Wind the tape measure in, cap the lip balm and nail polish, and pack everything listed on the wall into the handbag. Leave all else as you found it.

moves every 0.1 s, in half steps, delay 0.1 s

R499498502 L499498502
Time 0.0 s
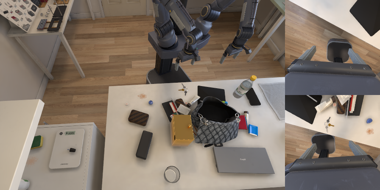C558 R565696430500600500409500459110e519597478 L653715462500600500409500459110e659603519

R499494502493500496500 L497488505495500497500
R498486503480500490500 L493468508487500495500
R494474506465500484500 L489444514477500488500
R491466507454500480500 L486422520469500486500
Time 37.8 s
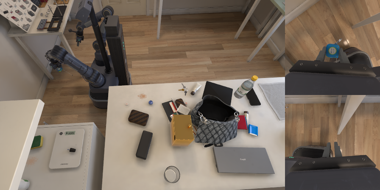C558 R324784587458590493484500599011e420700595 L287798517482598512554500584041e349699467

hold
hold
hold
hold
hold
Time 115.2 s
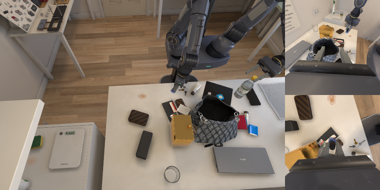C558 R551704393484598490511512599021e568596459 L646675391416542466462499593050e672596463

R561464504494398506500
R562466505492396505500
R562470502492394502500
R561474504493396500500
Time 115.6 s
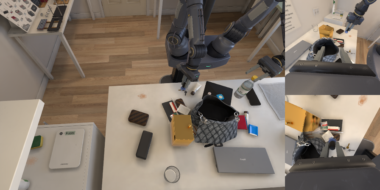C558 R564697394494597476440516578021e555592469 L646675391416542466462499593050e672596463

R562474502491396499500
R563476503491394499500
R561478504492394498500
R561480504493394496500 L496500502
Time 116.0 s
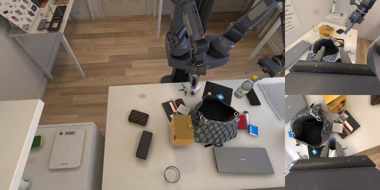C558 R578692394515595473403519515021e543593470 L646675391416542466462499593050e672596463

R563482503493394491500 L475508506
R562486505495392492500 L448516509
R562488505496392491500 L417524514
R561490504498396492500 L398532518
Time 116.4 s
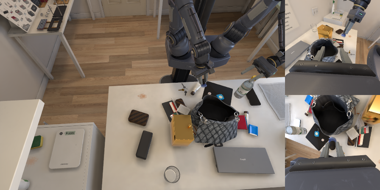C558 R591689394535593490421523443021e541595462 L637678393416542466462499593050e670596464

R556494503498404492500 L385540520
R549496504500416493500e528522437 L387542518
R536498503500438493500e526518453 L407544515499498497500
R523498504500458496500 L430542507
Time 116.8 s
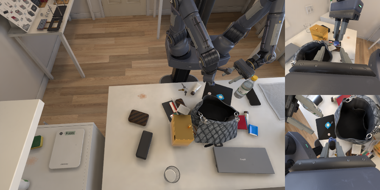C558 R601688394540591513468526409021e546599449 L614687396416542465462500592050e662596460

R510498503499478497500 L445536498e453516458
R503498502 L453526488
L458520484
L466516487499500502460
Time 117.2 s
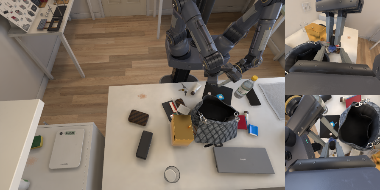C558 R602688394539590516478526406021e547600447 L604693394417543465461500592050e654599452

L481508493499500502460
L494502499500500500460
L501498503500500500460
L501498503500500500490
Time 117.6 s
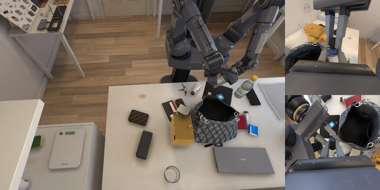C558 R602688394539591516478527406021e547600447 L601695393416542465462500592032e652601450

L501498503500500500490
L499498502500500500490
hold
hold
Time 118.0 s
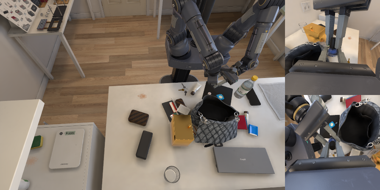C558 R602688394539591516478527406021e547600447 L601695393416542465461500592031e652601450

hold
hold
hold
hold
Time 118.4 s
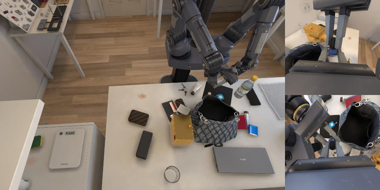C558 R602688394539591516478527406021e547600447 L601695393416542465461500592031e652601450

L502498504
hold
hold
hold
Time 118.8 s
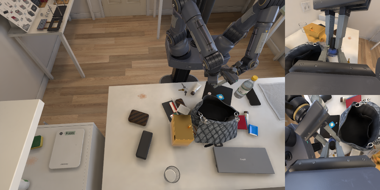C558 R603688394539590516478527406021e547600447 L601695393416542465461500592031e652600450

R497500501505516503500
R499500502512532507500
R500500500522554511500
R500500500530570513500
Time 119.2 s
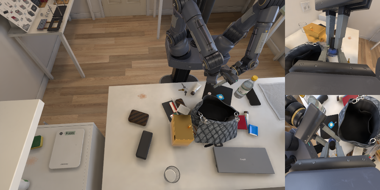C558 R603688394539590516457534416021e548600448 L601695393416542465462500592031e652600450

R500500500535582516500
R497500501538588518500 L501498503
R499500502538592518500
R500500500538592518500
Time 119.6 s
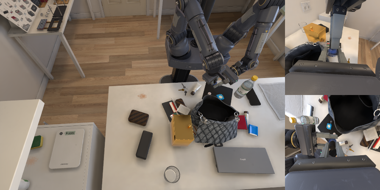C558 R603688394539590517416543467021e552599449 L601695393416542465461500592031e652601450

R500500500538592518500
R498500499538592518500
R497500501536590517500e530496508
R497500501538594518500
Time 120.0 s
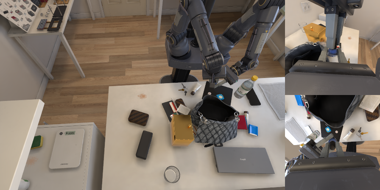C558 R603688394539590517412531537021e557598450 L601695393416542465461500592031e652601450

R497502501538592518500
R497502501538590518500
R497500501538590518500
R497500501538592518500
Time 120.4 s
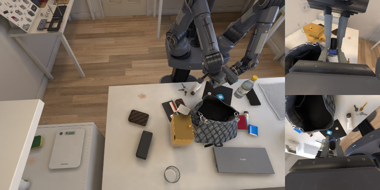C558 R603688394539590517452505588022e563598452 L601695393416542466462500593031e652601450

R497500501540594519500
R499500502538594518500e540504507
R502500501536588517500
R502500501531578514500
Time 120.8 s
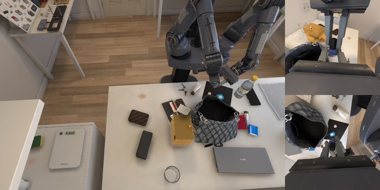C558 R602689394539591517515476596021e570598453 L602695393416542466462499593031e652601450

R500500500523558509500
R500500500516542507500
R500500500509524505500
hold
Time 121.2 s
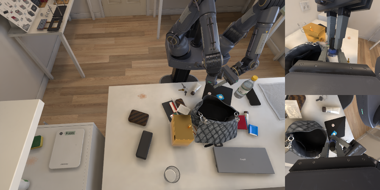C558 R603689394539591517544466583021e573599454 L602695393416542466462499593031e652601450

R500500500500504500500
hold
R500500500500502500507 L498498503498498499519
hold
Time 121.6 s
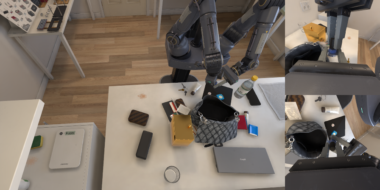C558 R603689394539591517544466583021e573599454 L602695393416542466462499593031e652601450

hold
hold
hold
hold
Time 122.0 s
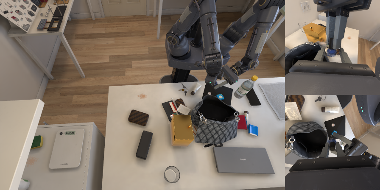C558 R603689394539591516545466582022e573599454 L601695393416542465462500592050e652600450

L505496503
L523488512
R497500501499498502500 L549478520502496497536
R496506488498490508500 L584480522511482486500e548468573
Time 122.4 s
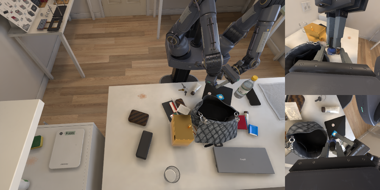C558 R602689394539591516545466583022e573599454 L606693395417543464460500592050e656599454

R493512473495480516500 L611486522519468472500e557464604
R491520457493470524500 L615496518525462466500e557472611
R488524446490464529500 L611500513529460464500e552484601
R485526440486460531500 L608504511530458465500e536492584
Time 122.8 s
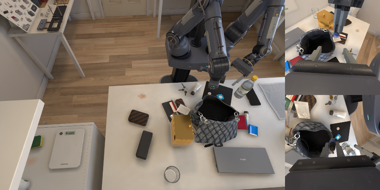C558 R601693385520596518532476592022e581605446 L629691399439566456439497579086e668593475

R484528437483458532500 L605502507529458466500e509494559
R482530436481456533500 L605502507532458470500e466492533
R482530433479456532500 L611502508536456470500e401490499
R481532430477454531500 L623500513543452470500e353498461
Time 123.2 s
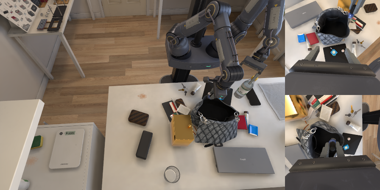C558 R597699372493599508505492600022e591613440 L652692400468586460417496556086e662591483

R483536443480462525500 L630498512549448473500e343518416
R490542466488476516500 L639500513554446476500e354546366
R497534486494490506500 L638504515555446482500e404566338
R498516499 L629508514554448488500
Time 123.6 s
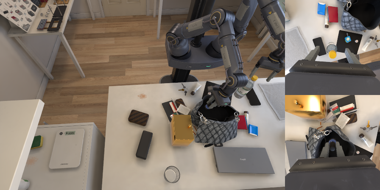C558 R595707363480598496486501599022e596619437 L680693402495599488402497520086e635599460

L610522514547456491500e503582350
L577548511534470494500e513580377
R499498502 L543572507518482497500
L517584503507492500500
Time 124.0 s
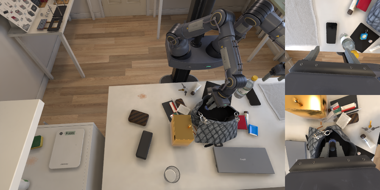C558 R595708363480598496486501599022e596619437 L698702403499599513400499496086e637614435

L503588502
L499590502
L499590502
L499590502
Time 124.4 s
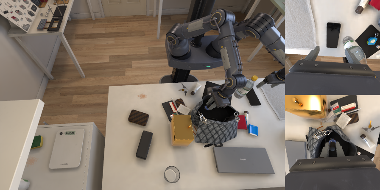C558 R595708363480598496486501599022e596619437 L698722404498599514400499495086e639623425

L497580501
L496566502
L499544502e512520484
L499522502
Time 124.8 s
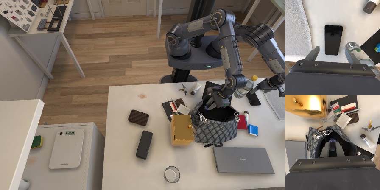C558 R595708363480598496487501599022e596619437 L698736404499599514400499495086e642630420

hold
hold
hold
hold
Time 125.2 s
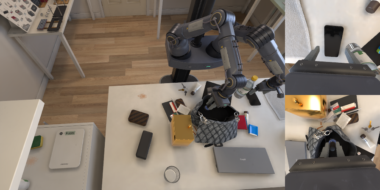C558 R595708363480598496487501599022e596619437 L698737404499599514400499495086e642630420

hold
R496498502
hold
hold
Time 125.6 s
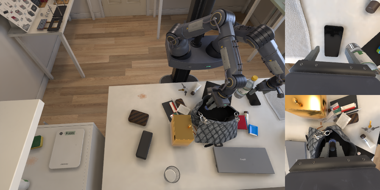C558 R595708363480598496487501599022e596619437 L698737404499599514400499495086e642630420

hold
R498522503 L501518503
R498548503 L500538504501500498500
R499570502 L501550505
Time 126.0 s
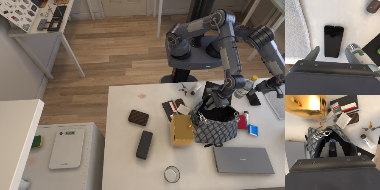C558 R595713363480598496486501599022e597621436 L698741404499599514400500495086e643632418

R499578502 L501546505
R499584502 L500540504
R497580501 L499530502498500499497
R489572498 L499516502
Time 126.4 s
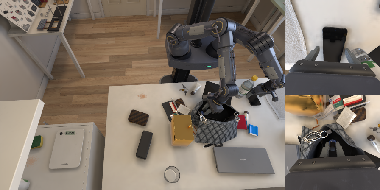C558 R595730363480598496487501599022e600629431 L698750404499599514400500495086e645638415

R482562494
R484548495 L498498503500500500497
R492538498499500502510
R497522501499500502509 L499498502500500500497
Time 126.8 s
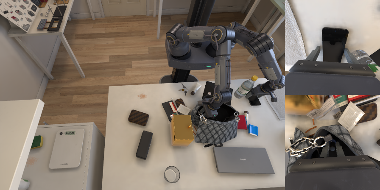C558 R592741362480598496487501599022e600635426 L698750404500599514400500495081e645638414

hold
L499498502500500500497
hold
L499498502500500500497
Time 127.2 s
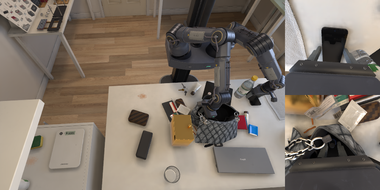C558 R592742362479598496487501599031e600636426 L699750405499599514400500495075e645638414

hold
L499498502500500500497
hold
hold
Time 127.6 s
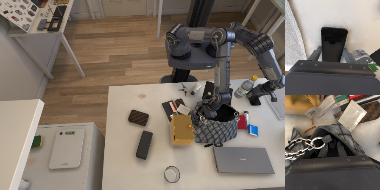C558 R592742362479598496487501599031e600636426 L699750405499599514400500495073e645638414

R497470501 L497470501
R497438501 L498438499
R498402503 L499404502
R494382506501496498529 L499382502e477434547
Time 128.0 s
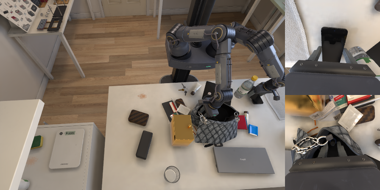C558 R592731362479598496487501599031e599629430 L698740404499599514400500495073e642632418

R475378511502482497500 L497370501
R447394519503464495500 L496372500500502500500
R414422530504442493500 L492368498498504499500
R396456538507428492500 L488374497498506499500
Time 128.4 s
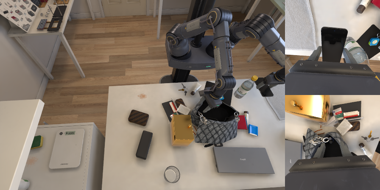C558 R582709366484599493463501593060e586612438 L698713404500599513400500496073e637618430

R381470543507418492500 L478372494498508499500
R381474543510416492500 L464386486497516501500e477458558
R383476544510414494500 L433422472492532502500e470464559
R380476545512412496500 L401460455486548503500e462472556
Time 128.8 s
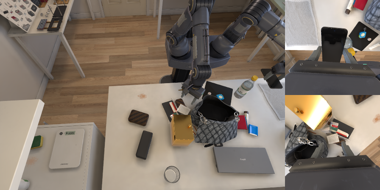C558 R558704375495600493417500556060e559601444 L690690401501599510400500509073e632609443

R383476544512416496500 L382482448485556505500e459480553
R395478540511424497500 L382486448484556507500e471486545
R418482532508440498500 L380488447484558507500e476488540
R447488522505460499500 L382492448484556507500e484492527
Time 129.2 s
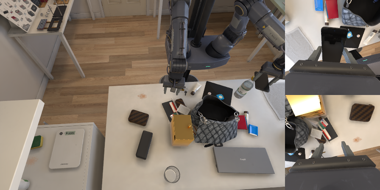C558 R536699383500600499400500505060e541599451 L665687390499600499412499548073e625606453

R475492511502478501500 L380502447485556510500
R492496505 L380514447487556511500
L384526449488556512500
L388534450490554513500
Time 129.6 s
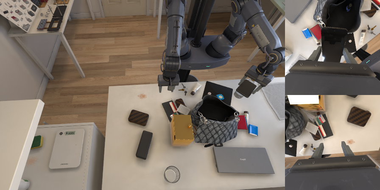C558 R533699384500600499400500495060e539599452 L640690379490599492439500579073e622606454

L386538449491556515500
L388538450493554516500
L391538452495552516500
L403538456496548514500
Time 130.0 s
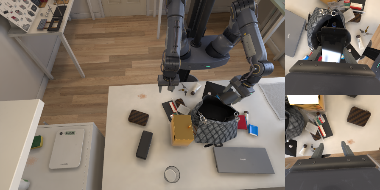C558 R533699384500600499400500495060e539599452 L615698369477597494475499597073e620613445

L437542472497532510500
L472544488497514505500
L495528497498504503500
L503510499
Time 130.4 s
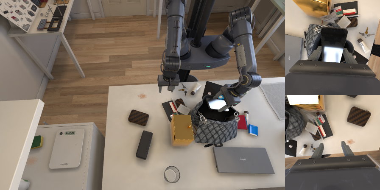C558 R533699384500600499400500495060e539599452 L606706365472596497490500599073e619619438

hold
hold
hold
hold
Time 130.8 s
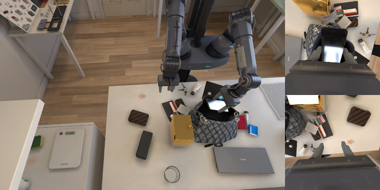C558 R533699384500600499400500495060e539599452 L606707364471596497490500599073e619619438

R503498502
L505498503
hold
hold
